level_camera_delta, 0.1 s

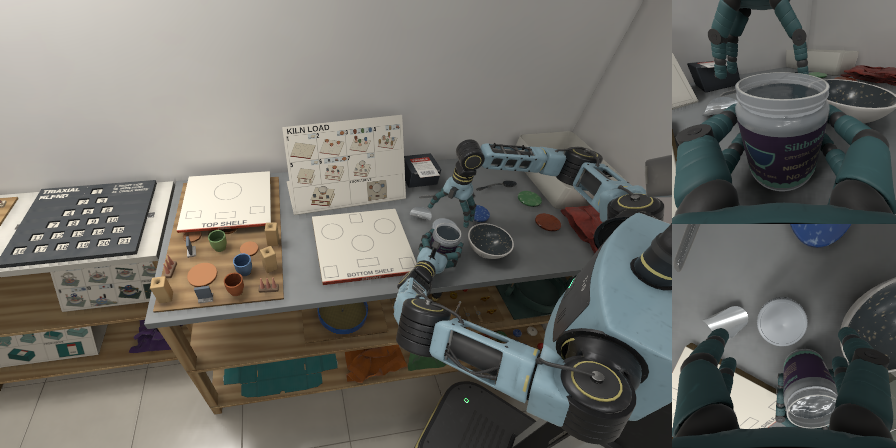R 391 825 869, 0 100 0, 75 0 -66, 112, tips 19 -66 131, 19 65 131, -19 65 131, -19 -65 131. L 359 867 767, 58 9 81, 81 0 -58, 77, tips 19 45 131, 19 -48 131, -19 -48 131, -19 45 132. Base. Camera 918, 1 72 70, 100 -2 0

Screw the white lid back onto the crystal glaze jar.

R500500500t500499500i500500500m500500500r500499500 L500500500500500500485t500472496i500542492m500542492r500460492 B500500500
